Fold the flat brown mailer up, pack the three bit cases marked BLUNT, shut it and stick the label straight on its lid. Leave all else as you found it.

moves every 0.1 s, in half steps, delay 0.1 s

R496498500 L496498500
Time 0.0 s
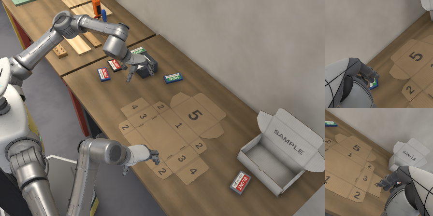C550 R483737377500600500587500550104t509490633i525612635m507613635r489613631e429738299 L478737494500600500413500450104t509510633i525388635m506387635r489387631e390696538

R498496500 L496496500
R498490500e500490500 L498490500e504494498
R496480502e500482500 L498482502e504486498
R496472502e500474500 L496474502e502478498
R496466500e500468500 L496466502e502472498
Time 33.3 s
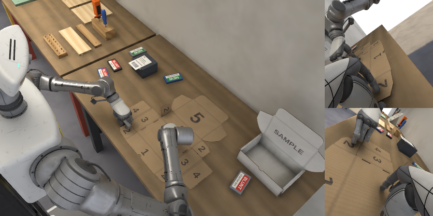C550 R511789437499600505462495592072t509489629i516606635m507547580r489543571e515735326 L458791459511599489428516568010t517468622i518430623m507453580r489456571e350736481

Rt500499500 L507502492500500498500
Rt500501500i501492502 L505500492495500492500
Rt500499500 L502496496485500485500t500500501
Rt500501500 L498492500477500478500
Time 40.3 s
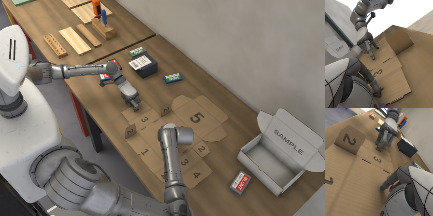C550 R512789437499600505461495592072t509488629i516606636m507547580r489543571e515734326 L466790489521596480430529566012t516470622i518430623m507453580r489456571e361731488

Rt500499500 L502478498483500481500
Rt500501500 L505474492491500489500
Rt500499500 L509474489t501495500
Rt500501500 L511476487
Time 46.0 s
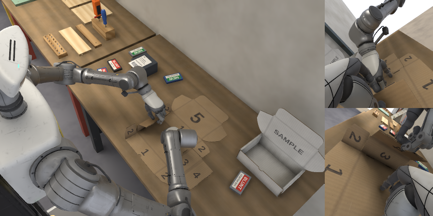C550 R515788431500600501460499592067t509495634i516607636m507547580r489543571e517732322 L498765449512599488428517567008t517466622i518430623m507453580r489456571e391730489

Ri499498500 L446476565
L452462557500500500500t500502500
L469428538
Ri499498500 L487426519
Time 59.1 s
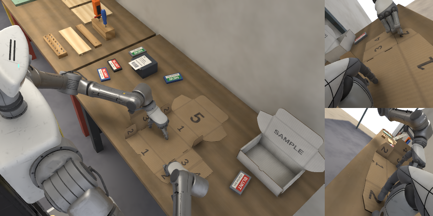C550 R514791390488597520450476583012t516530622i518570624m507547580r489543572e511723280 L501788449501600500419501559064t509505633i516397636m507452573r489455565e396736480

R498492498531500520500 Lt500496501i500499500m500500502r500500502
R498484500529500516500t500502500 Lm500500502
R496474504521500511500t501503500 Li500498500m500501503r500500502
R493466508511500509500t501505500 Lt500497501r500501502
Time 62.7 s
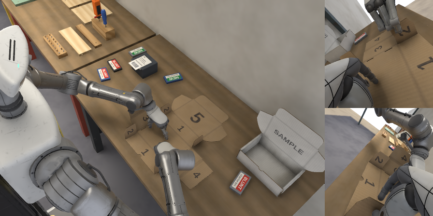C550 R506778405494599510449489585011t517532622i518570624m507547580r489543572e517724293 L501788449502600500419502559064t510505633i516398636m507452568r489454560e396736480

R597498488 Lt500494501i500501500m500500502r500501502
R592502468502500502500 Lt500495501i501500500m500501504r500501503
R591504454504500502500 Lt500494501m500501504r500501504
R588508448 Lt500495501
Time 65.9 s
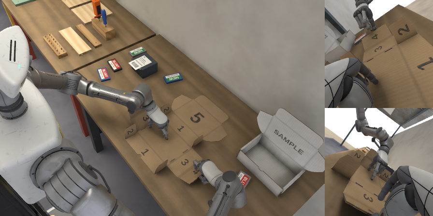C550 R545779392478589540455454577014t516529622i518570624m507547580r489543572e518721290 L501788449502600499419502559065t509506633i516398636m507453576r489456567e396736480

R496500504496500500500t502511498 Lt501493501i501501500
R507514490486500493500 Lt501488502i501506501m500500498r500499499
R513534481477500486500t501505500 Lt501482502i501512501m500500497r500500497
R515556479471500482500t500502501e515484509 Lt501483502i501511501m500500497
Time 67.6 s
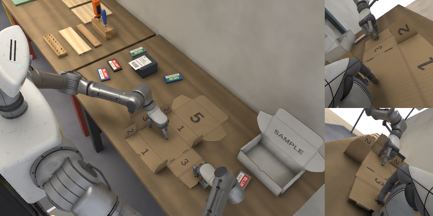C550 R546789390485595526451470582013t516529623i518570624m507547580r489543572e521719292 L501788449502600499419502559064t509506633i516398636m507453575r489456567e396736480

R487444513525500516500t501504500 Lt500497501m500500502r500500502
R485452517519500513500
R481456521t501505499 Lt501492501i501502500
R478454527500500500500 L494518502t501487502i501508501m500500498r500500498
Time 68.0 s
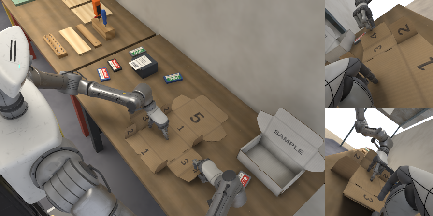C550 R544778392476588541455453576013t516529623i518570624m507547580r489543572e518721290 L501788449501600499419502559066t509506634i515397636m507453577r489456569e396736480

R474454532496500498500t501505499e516476497 Lt501480502i501515502m500500497r500500497
R470452536496500498500 Lt501480502m500500497
R467454542492500495500 Lt501484502i501512502m500500497r500500497
R463456548487500491500 Lt501486502i501509501m500500497r500499497
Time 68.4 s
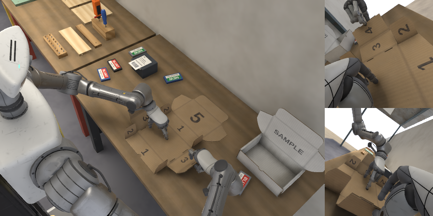C550 R538768399478590538454456577010t517533622i518570624m507547580r489543572e521716289 L501788449502600500419502559064t509505634i516398637m507453574r489456566e396737481

R456460553481500489500t500501500 Lt501487502m500500497
R450466561477500486500 Lt500487502i500507501m500500497r500499497
R448478567477500486500 Lt500489502i500506501m500500497
R443488570479500487500 Lt500490502i500504501m500499498r500499498
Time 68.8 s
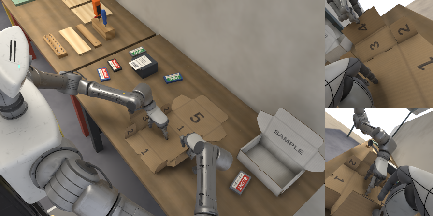C550 R529761411486596524451472583009t517533622i518570624m507547580r489543572e527710294 L501788449502600500419502559064t509505634i516398636m507453570r489455562e396737481

R443504570485500491500t500500501 Lt500491501
R443514568492500495500 Lt500488501i501507501
R448526563t500499500 Lt500483501i501512501
R459526551 Lt500483502m500500499
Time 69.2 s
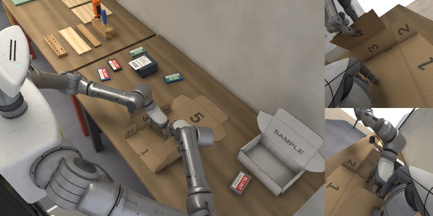C550 R518762425491599514450483585010t517533623i518570624m507547580r489543572e531711309 L501788449501600499419501559064t510505634i516398636m507452569r489454561e396736481

R491502509t500499500 Lt501486502i501509501
R526478466 Lt500489502i500506501
R548472439 Lt500492501i500503500
R550472437 Lt500494501i500501500m500500502r500500501
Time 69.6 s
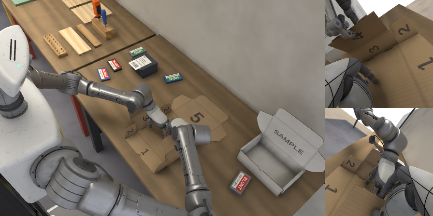C550 R520761422492599515450483585011t517532622i518570624m507547580r489543572e531711308 L501788449502600499419502559063t510505634i516398636m507452568r489454561e396737480

R537446454500500500500 Lt500495501i501500500m500500503r500501503
R520422475 Lt500495501i501499500m500501505r500501504
R509440491 Lt500496501i500498500m500501505r500501504
Li500497500m500501504r500501503
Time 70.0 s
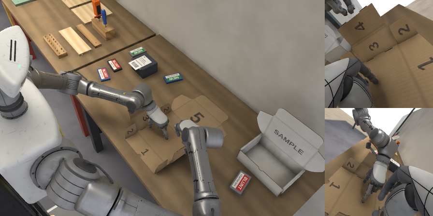C550 R525750416492599515450483585011t517532622i518570624m507547580r489543572e533704302 L501788449502600499419502559063t510505634i516398636m507453572r489455564e396737481

R500498502 Lt500497501m500500503r500501503
Lt500498500m500500503
Lt500493501i501502500m500500501
Lt500488502i501507501m500500498r500500499
Lt500486502i501509501m500500497r500500497
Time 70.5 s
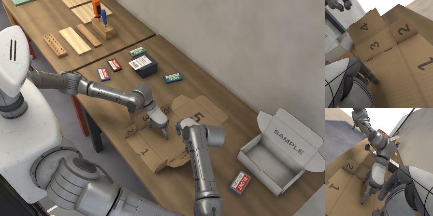C550 R526749415492599515450483585011t517532622i518570624m507547580r489543572e533702302 L501788449501600500419501559064t509505633i516397636m507453576r489456568e396737481

Lt501489501i501507501m500500497
Lt500490501i500505501m500500497r500499497
Lt500491501m500500497r500499497
Lt500493501i500503500m500499498
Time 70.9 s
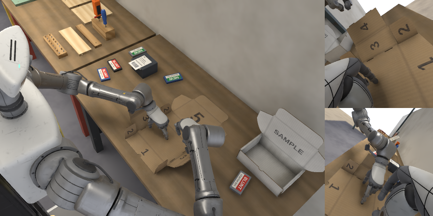C550 R526749415492599515450483585011t517532622i518570624m507547580r489543572e533702302 L501788449501600500419501559064t509505633i516397636m507453573r489456564e396737480

Lt500494501i500501500m500499500r500499500
R490506493503500492500 L494512500t500495501i501500500m500500502r500500502
R473512482509500481500 L494498500t500496501i501499500m500500503r500501503
R462516471514500471500 L505490486m500501504r500501504
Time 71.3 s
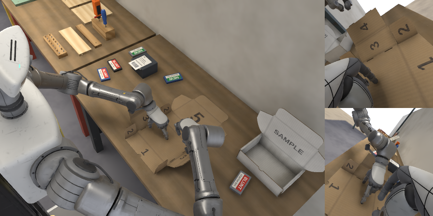C550 R525749415494599515449484585011t517532622i518570624m507547580r489543572e533702301 L501788449501600500419501559064t510505633i516397636m507452572r489455563e396736481

R456516467516500469500 L527490462t500498500i500499500r500501503
R454516467516498469500 L529496456t500502500i500497500m500500506r500501506
R456518467514498469500 L516506477
R458518471514498469500 L502514496
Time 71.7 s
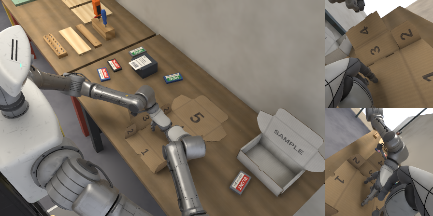C550 R518753409515595526446486583011t517532622i518570624m507547580r489543572e526708289 L505788443501600499419502559062t510502634i516395636m507453576r489456568e400738478

R458518473516498469500 L498518502
R458520473516500467500 L496520502t500499500
R460522471514500467500
R462522471514498469500 Lt500499500i500498499
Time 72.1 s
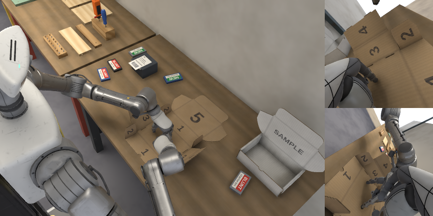C550 R510756403536586536442490581011t517532622i518570624m507547580r489543572e513719279 L506789442501600500419501559067t509506634i516393636m507453580r489457571e402738477

R462522473516498469500
R464522476516500469500
R467526478514500467500
R473544482512500475500 Li500498500
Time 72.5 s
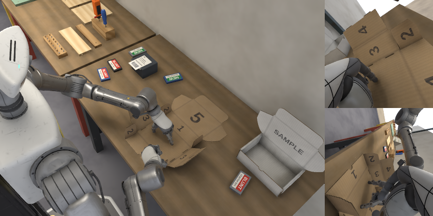C550 R502761397556569546440495580011t517532622i518570624m507547580r489543572e489733268 L506789442501600500419501559068t509506633i516393635m507453580r489457571e402738477

R481572487507500486500 Lt500498501
R489568491
R494534498
hold
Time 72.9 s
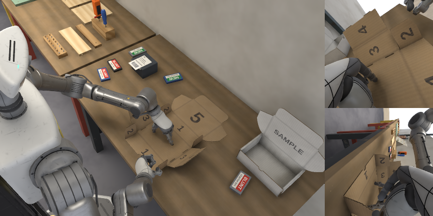C550 R499772394562561549439497580011t517532622i518570624m507547580r489543572e477737265 L506789442500600500419500559068t509506634i516392635m507453580r489457571e402738477

Lt500494501i500504501r500500499
Lt500486502i500512503m500500497r500500497
Lt500478502i500520503
R500502502 Lt500480502i500517503m500500496r500500497
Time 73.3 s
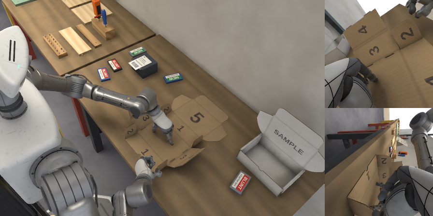C550 R498773394562561549440497580011t517532622i518570624m507547580r489543572e477737265 L506789442501600500419501559066t509506634i516394636m507453578r489457569e402738477

R511516511498500500500 Lt500481502m500500497r500500497
R523530518t500502500i500498500 Lt500485502i501510502m500500497r500500497
R519526515t501505500i501495500 Lt500488502i501506501m500500497r500500497
R508512507t501505500 Lt500489502i501505501m500500497r500499497
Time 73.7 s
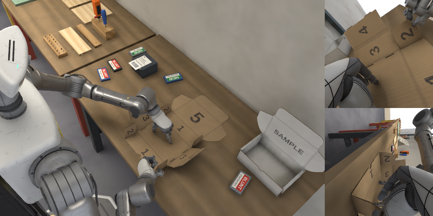C550 R501777396562562549440498580010t517532623i518569624m507547580r489543572e478738267 L506788442501600500419501559062t510504634i516400637m507453574r489457566e402738477

R502504504t501506500i501495500 Lt500482502i501510501m500500497r500499497
R502502504t501505500i500495500 Lt500476502i501515502m500500497r500499497
R504504504t501506500i500495500 Lt500474501i501517501m500500497
R504506502t501506500i500495500 Lt500474501i501516501m500499497r500499498
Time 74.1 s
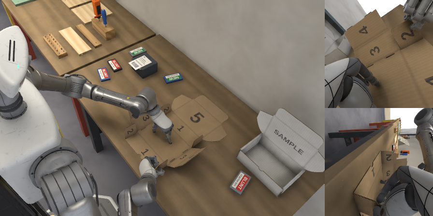C550 R502778397562562549439498580000t518539623i519563624m507547580r489543572e479739268 L506788442501600499419502559059t510503634i516404638m507453570r489455562e402738477

R504506502t501505500i501495500 Lt500476501
R502504504t501504500i501495500 Lt500484501i501509501r500499499
Rt500502499i500498499 Lt499491501i501503500r500499499
R504500504498500502500t500505498i500496497m500500498r500500498 Lt499495501i501498500
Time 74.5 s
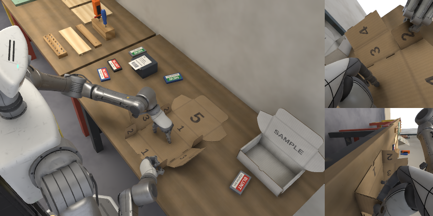C550 R503779398562562549439498580000t518543623i519559625m507547580r489543572e479739269 L506788442502600500419502559054t510499635i516406638m507452568r489454561e402738477

R515490513491500511500t501508496i501493495m500500496r500500497 Lt499498500i501495499
R524478524485500519500t501508497r500500497 Lt499500500i500493499m500500501r500500501
R532476530480500525500m500500497r500500497 Lt499501500i500493499m500500502r500501502
R534480532478500527500t500507498i501494498m500500497r500500497 Lt499496500i500497499m500501503r500501503
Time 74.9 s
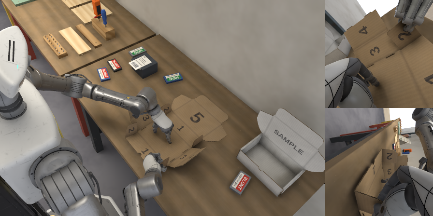C550 R506777400555571544440498580000t519544622i519558623m507547577r489543568e489736273 L507788442501600500419501559055t510499635i516404638m507452568r489454560e402737477

R536486534478500527500m500500497r500500497 Lt500490501i501505501m500500501r500500501
R536490534478500527500m500500497r500500497 Lt500484501i501511501m500500499
R536498534478500527500t501507498m500500497r500501497 Lt500484501r500499498
R538506535478500527500 Lt499486501i501509501m500500498
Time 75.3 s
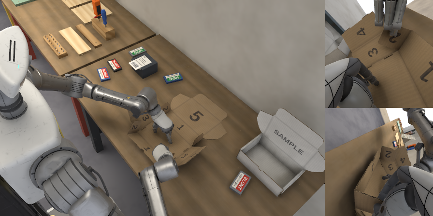C550 R512775406540586532440498580000t519544622i519558623m507547573r489543565e510727284 L507788442501600500419501559057t510500635i515402638m507452569r489454562e402737477

R538514533478500527500t501507498m500500497r500501497 Lt499490501i501505501
R534520530478500527500 Lt499495500i501501500
R532526528478500527500t501507498m500501497r500501498 Lt499498500i501498499
R526528524480500523500t501506498i501496498m500501499 Lt499497500m500500501r500500501
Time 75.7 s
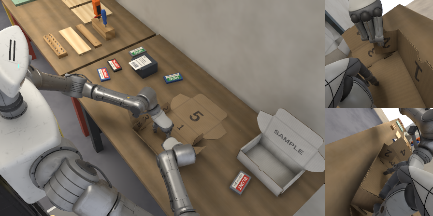C550 R519778413522596518440499580000t519544622i519558623m507547570r489545561e524716297 L507788442501600500420501559056t510500635i516404638m507452568r489454561e402737477

R513514511t500502499i500498499m500500501r500500501 Lt499495501i500498500
R498496496502500498500t500499500i500501500 Lt499496501i500497500r499500500
R485486483511500485500 Lt499497500i500496499
R477482478515502479500t500499500i500501500 Lt499495501i500499500
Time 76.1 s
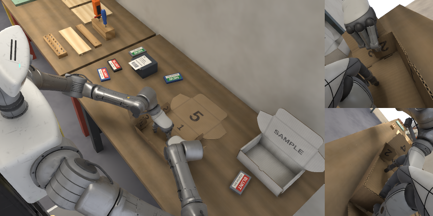C550 R521780414518597514440499580000t518543622i519560623m507547570r489545562e529713303 L507788442501600500420501559056t510500635i516403638m507452569r489454561e402737477

R470482476520500477500t500499500i500501500 Lt500490501i501504500
R469478478520500477500t500497500i500503500 Lt499491501i501503500m500500499r501500500
R481446489511500485500t499492500i499507500m500499503r500499503 Lt499489501i501505501
R496420500502500496500t499490500i499509500m500499506r500499506 Lt499494500i501502500
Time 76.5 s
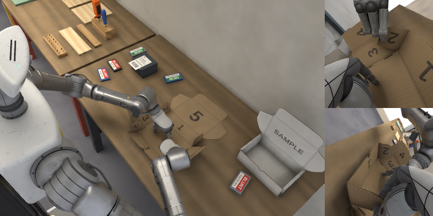C550 R516774409533591526440499580000t518541622i519562623m507547570r489545562e521718292 L507788442501600500420501559056t510500635i516402638m507452569r489454561e402737477

R525430522493500510500m500500507r500499506 Lt499497500i501499500
R549458543485500519500m499501506r500500505 Lt499498500i500497499
R568480557478500525500r500500503 Lt499495501i500499500
R576492563476500528500m500500502r500500502 Lt499496501i500498500
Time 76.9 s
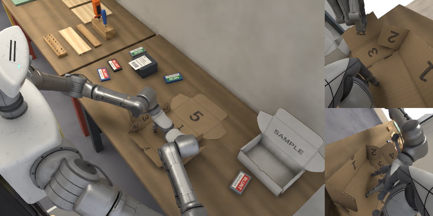C550 R523762415525595520440499580011t517532622i518570623m507547578r489544569e529708297 L507788442501600500420501559056t510501635i516404638m507452568r489454561e402737477

R580494565476500528500r500500502 L490522501t499496501i500497500
R578496565478500529500m500500501 Lt500492501i501501500
R574502565478502529500 Lt500487501i501507501
R568512561478502529500 Lt500489501i501506501
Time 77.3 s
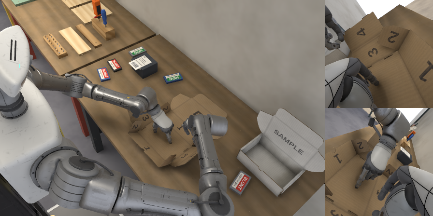C550 R540762428504600503440500580011t517532622i518570623m507547580r489544571e538698320 L507788442501600500420501559056t510499635i516403638m507452568r489454561e402737477

R557534548478500527500 Lt499493500i500503500
R542552535478500525500 Lt499492500i500504500
R521542517485502515500 Lt500487501i501508501
Lt500488501i501505500
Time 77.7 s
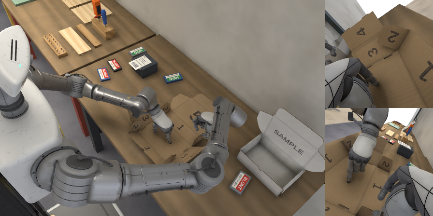C550 R550770437483598488440500580011t517532622i518570623m507547580r489544572e535699349 L507788442501600500420501559056t510500635i516405638m507452568r489454561e402737477

Lt500491501i501502500r500500499
Lt499493501i501500500
Lt499494501i500499500
Lt499494501i500498500
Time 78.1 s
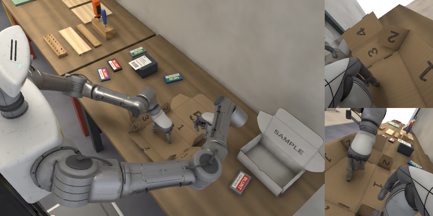C550 R550771436483598487440501580011t517532622i518570623m507547580r489544572e534699352 L507788442501600500420501559055t510500635i516406638m507452568r489454560e402737477

R500500500 Lt499492501i501500500
R500500498 Lt499490501i500503500
Lt499489501i500506500
Lt499493500i500502500
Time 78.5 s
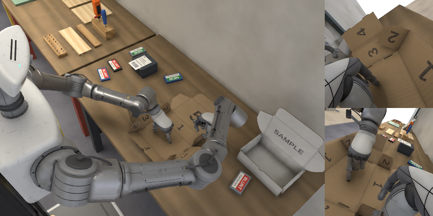C550 R550771436484598487440501580011t517532622i518570623m507547580r489544572e534699352 L507788443501600500420501559055t510499635i516404638m507452568r489454560e402737477

R500500500 Lt499496500i500498500
Lt499499500i500496500r500500501
R500510504500498500500t501502500i500498500 Lt499502500i500494499m500500502r500501502
R503530510500494500500t501504501i500496501 Lt499503500i500493499m500500503r500501503
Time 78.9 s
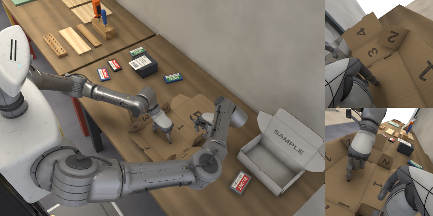C550 R550771436484598487440501580011t517532622i518570623m507547580r489544572e534699352 L507788443501600500420501560055t510499635i516403638m507452568r489454560e402737477

R501538512502492500500 Lt499499500i500496499m500501504r500501503
R499526508t501504500i500495500 Lt500494500i501502500m500500502
R498512502t501505500i500494500 Lt500490501i501507501m500500499r500500499
R498506500t501505500 Lt499494501i500504501m500499497r500499498
